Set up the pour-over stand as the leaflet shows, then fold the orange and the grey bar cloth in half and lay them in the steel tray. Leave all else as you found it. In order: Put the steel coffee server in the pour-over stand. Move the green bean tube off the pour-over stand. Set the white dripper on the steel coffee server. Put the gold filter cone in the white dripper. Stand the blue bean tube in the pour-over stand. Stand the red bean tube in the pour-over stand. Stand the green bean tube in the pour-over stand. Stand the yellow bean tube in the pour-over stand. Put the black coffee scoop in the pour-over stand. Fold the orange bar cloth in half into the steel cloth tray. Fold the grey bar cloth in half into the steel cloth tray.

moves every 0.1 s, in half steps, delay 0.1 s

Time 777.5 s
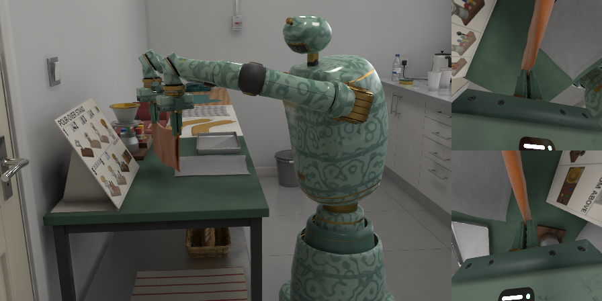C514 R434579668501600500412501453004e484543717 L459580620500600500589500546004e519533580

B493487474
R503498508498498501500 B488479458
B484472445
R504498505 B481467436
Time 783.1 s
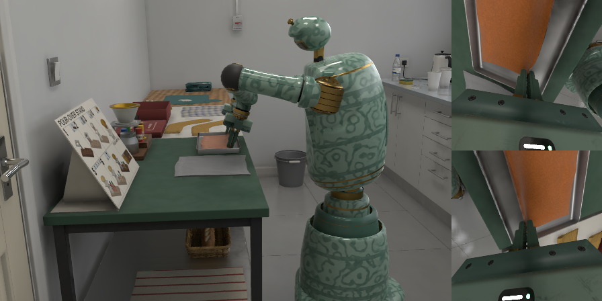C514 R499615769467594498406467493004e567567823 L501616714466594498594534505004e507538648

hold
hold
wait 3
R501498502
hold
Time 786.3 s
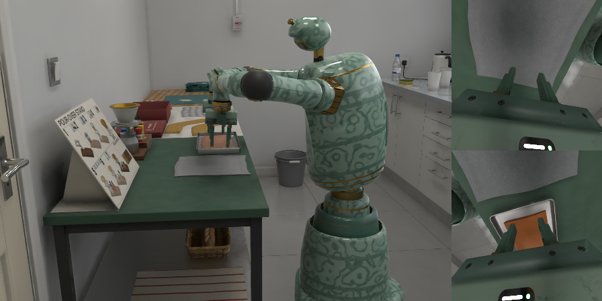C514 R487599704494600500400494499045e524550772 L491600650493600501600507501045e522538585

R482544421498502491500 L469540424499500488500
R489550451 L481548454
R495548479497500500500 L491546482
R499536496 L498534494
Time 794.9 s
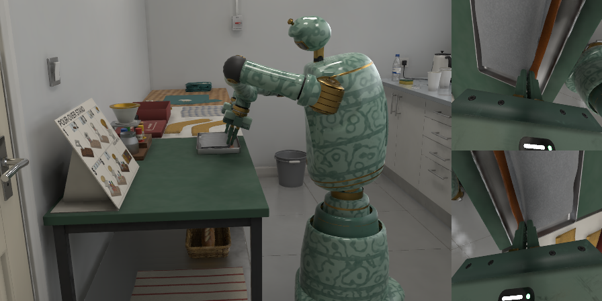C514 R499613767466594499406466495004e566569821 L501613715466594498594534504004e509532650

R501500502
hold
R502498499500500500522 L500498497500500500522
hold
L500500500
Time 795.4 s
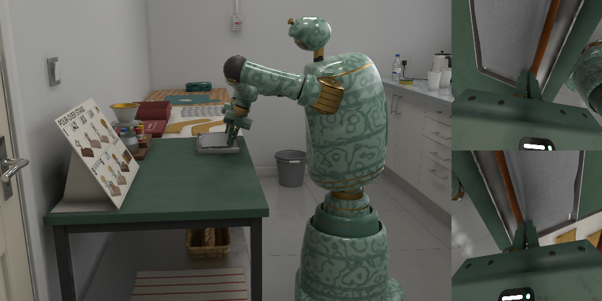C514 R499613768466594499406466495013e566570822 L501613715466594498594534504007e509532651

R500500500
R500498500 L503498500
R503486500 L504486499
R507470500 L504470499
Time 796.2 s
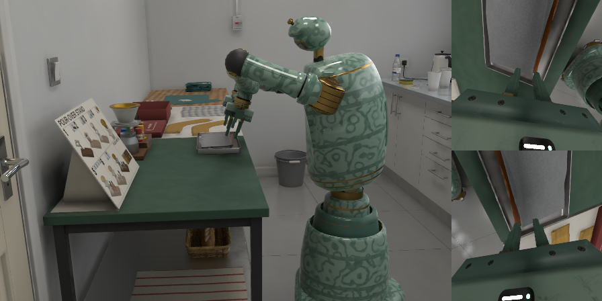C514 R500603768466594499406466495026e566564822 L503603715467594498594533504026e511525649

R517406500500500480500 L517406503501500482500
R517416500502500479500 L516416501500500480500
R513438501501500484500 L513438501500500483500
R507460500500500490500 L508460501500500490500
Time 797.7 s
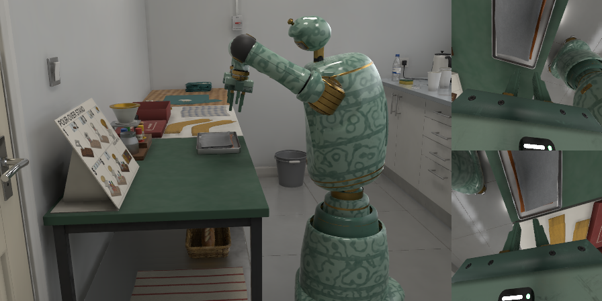C514 R505579768482598500402482495026e560548820 L507579716483599500598517504026e515514644

done
